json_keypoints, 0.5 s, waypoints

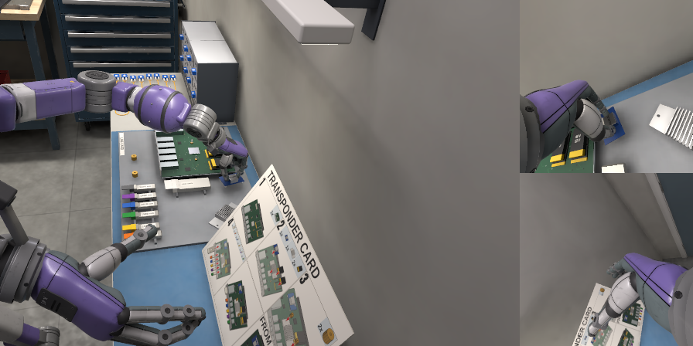R 421 -356 414, 86 43 -27, 35 -89 -30, 96, tips 15 -12 123, 21 106 124, 4 106 125, -13 107 122. L 657 246 55, -1 0 -100, -97 -23 1, 10, tips 15 -28 124, 15 -63 125, 7 -44 64, -10 -41 57. Base. Camera 397 -669 815, 28 74 -61, 96 -26 11
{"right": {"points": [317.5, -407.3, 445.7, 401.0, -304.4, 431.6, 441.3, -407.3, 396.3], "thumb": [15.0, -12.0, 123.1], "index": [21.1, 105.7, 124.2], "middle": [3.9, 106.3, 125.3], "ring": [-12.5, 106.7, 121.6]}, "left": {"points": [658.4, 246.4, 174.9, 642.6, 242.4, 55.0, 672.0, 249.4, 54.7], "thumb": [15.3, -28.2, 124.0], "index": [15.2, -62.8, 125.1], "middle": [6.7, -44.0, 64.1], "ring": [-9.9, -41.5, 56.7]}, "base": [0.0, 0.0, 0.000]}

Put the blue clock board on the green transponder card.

{"right": {"points": [317.6, -407.4, 445.6, 401.1, -304.4, 431.4, 441.4, -407.3, 396.1]}, "left": {"points": [656.9, 244.6, 169.8, 646.1, 247.3, 49.9, 665.6, 242.7, 49.7], "thumb": [17.1, -44.5, 119.3], "index": [17.9, -47.6, 120.0], "middle": [6.7, -45.0, 62.1], "ring": [-9.9, -42.5, 55.7]}}
